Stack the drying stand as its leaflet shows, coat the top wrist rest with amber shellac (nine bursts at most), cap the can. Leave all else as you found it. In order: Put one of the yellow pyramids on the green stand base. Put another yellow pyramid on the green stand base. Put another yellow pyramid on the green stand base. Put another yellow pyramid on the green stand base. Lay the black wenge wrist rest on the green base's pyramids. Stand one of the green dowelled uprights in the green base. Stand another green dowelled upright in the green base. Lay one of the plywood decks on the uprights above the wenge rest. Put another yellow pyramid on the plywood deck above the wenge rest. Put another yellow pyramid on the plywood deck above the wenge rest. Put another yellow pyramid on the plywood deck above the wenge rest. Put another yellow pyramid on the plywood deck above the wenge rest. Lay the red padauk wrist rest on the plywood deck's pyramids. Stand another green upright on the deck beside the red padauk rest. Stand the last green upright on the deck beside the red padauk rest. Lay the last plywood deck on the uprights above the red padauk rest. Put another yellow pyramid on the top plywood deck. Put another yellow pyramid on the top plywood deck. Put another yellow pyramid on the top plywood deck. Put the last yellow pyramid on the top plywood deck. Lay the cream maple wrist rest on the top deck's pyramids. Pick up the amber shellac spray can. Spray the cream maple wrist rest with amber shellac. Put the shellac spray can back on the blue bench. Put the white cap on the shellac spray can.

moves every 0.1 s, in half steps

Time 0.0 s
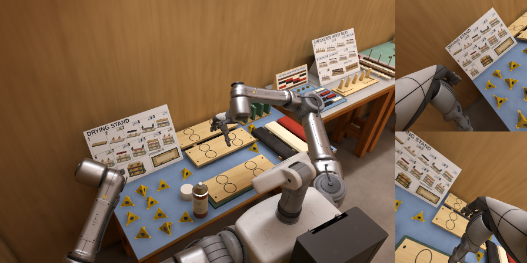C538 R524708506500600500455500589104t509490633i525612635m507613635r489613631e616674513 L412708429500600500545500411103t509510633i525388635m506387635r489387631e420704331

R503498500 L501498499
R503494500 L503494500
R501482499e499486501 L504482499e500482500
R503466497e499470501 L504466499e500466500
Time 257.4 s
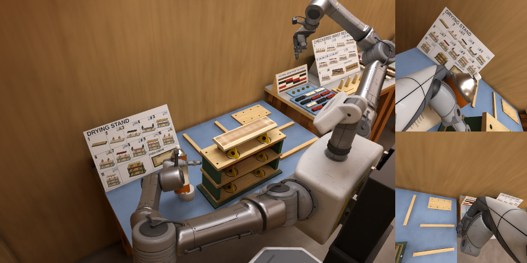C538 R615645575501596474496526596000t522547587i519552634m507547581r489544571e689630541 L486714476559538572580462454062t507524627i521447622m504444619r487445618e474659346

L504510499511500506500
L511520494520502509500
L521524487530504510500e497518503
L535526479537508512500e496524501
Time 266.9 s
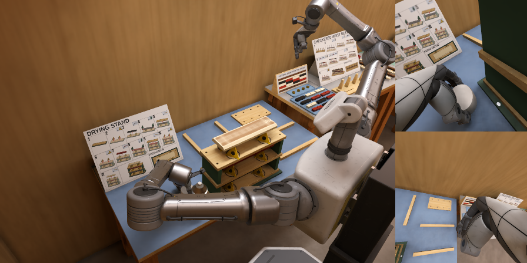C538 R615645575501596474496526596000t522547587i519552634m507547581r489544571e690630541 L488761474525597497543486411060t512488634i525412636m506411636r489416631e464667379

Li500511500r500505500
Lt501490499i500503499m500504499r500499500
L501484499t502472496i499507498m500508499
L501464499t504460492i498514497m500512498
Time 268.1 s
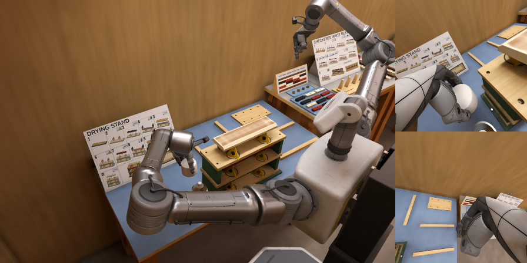C538 R615645575501596474496526596000t522547587i519552634m507547581r489544571e689630541 L491713468524597498543487411057t513485634i525413635m506411635r489420631e470647364

L551432415t503464491
L557470407t503464491r500503500
L544508428t503464491
L524528459t503464491
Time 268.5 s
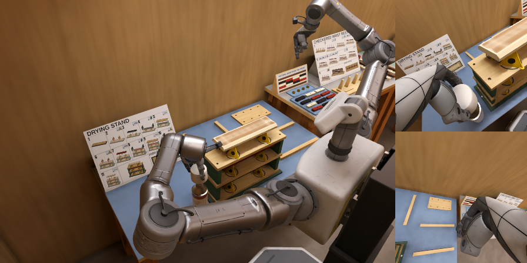C538 R616644574501596474496526596000t522547587i519552634m507547581r489544571e689630541 L501708452524597498543488411057t513485634i525413635m506411635r489420631e478644348

L509528486t503464491r500501500e501500496
Lt503464491
Lt502464492
Lt502464492r500502500
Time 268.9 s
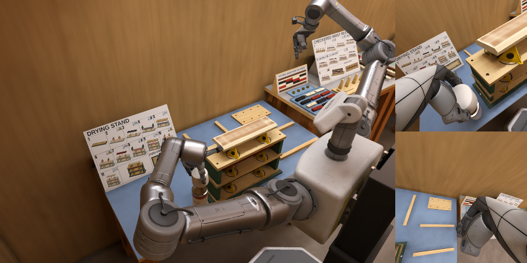C538 R615645575501596474496526596000t522547587i519552634m507547581r489544571e689630541 L501711452525597497543487411057t513485634i525413635m506411635r488420631e478644347

Lt502464492
L501500496499500504500t502464491
L501502496499500510500t502464491r501501500
L503510497500500511500t502464491
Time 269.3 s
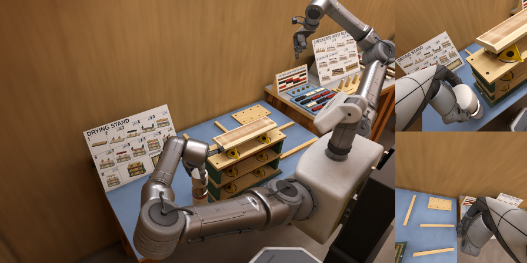C538 R615644575501596474496526596000t522547587i519552634m507547581r489544571e689630541 L501711451521598497544488411057t513485634i525413635m506411635r489420632e478644347

L503522497499500510500t502464492
L503532497t502464492
L501536499t502464492
L501532499t502464491
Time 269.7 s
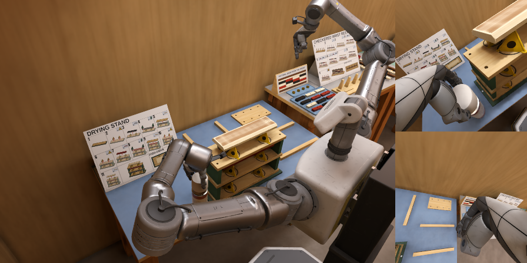C538 R615645575501596474496526596000t522547587i519552634m507547581r489544571e689630541 L501718451518598496544488411057t513485634i525413635m506411635r489420632e476645350

L503524497t502464491
L503518497t502464492
L500516497t502464492
L499516499t502464492
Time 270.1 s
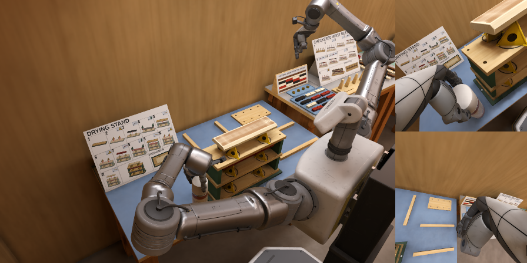C538 R616644575501596474496526596000t522547587i519552634m507547581r489544571e689630541 L501722451517598496544489411057t513485634i525413635m506411635r489420632e475647351

L501514499t502464492i498522497r500502499
L501518496t502464491i498521497
L500520497500500500500t502464491
L501520496t503463492m500514498r500504500
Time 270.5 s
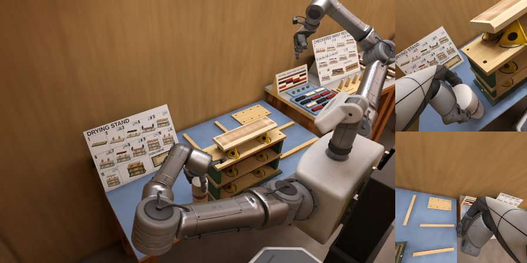C538 R616644575501596474496526596000t522547587i519552634m507547581r489544571e689629541 L501723452517599497544490411057t513486634i525414635m506412635r489421631e475647351

Lt503463492
L501510496t503463492r500502500
L501500496t503463492r500499500
L501492496t503463492
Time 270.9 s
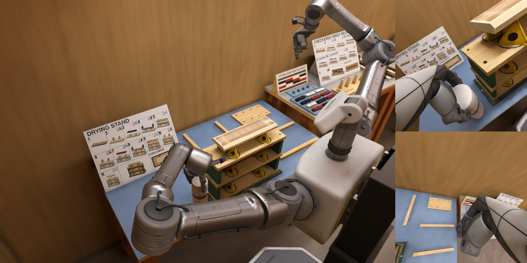C538 R615645575501596474496526596000t522547587i519552634m507547581r489544571e689630541 L501722451517598496544489411057t513486634i525413635m507412635r489420631e475647351

L501484496t503463491r500502500
L501484496t503464491r500505499
L503488497t503464491i498522496
Lt503464491r500501500
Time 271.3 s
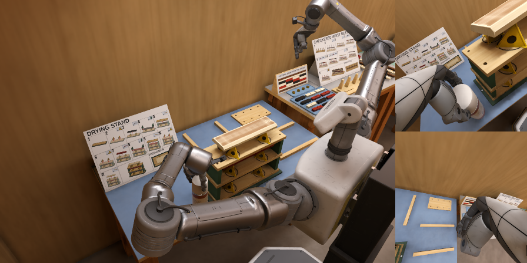C538 R615644575501596474496526596000t522547587i519552634m507547581r489544571e689630541 L501721451517598496544489411057t513485634i525413635m507411636r488421631e476646350

Lt503464491
Lt503464491
Lt503464491
Lt503464491
